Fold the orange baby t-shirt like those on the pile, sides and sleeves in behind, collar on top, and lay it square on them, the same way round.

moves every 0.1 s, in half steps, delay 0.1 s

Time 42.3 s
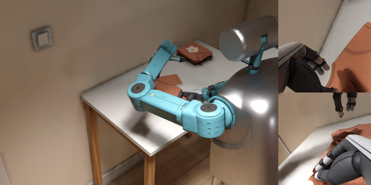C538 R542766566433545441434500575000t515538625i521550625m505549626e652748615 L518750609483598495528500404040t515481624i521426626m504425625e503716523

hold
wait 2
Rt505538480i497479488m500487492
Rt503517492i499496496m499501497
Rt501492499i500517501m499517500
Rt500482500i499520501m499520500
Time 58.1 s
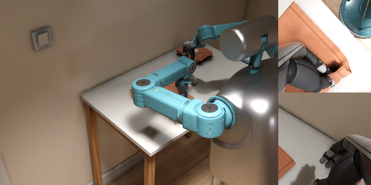C538 R562749640499600500463500593036t515521624i521572626m504573625e644700629 L539769562444563447454423457000t516461625i522449626m504455625e505714526

L504506505496500507500
L503502502498500503500
hold
hold
hold
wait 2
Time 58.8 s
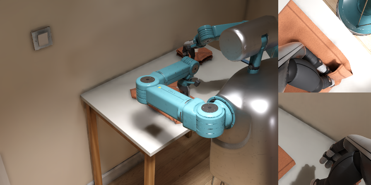C538 R562749640499600500463500593036t515521624i521572626m504573625e644700629 L540769563441559445457419459000t516461625i522449626m504455625e509713530

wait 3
L502504501
L502506504501500498500
L504506505502500497500
L505506503503500495500
L503504502
hold
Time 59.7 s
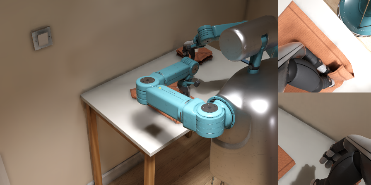C538 R562749640499600500463500593036t515521624i521572626m504573625e644700629 L540771564443561446455421458000t516461625i522449626m504455625e509714529

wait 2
Li496529484
L502498501t503471486i497520490m501504496
L502496501t501493496i499499499m500489500
L502496501t500509500i499490499m500484501
L502496501t499513500i499486499m500485500
